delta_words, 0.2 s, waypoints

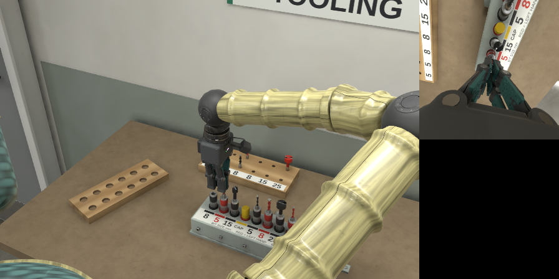R 8 794 962, 1 100 -1, -47 0 -88, 3. Base. Camera 942, -1 56 83, 100 2 0

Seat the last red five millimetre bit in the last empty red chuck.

R right 1 down 10 tipaway 0 close 3 B500500500
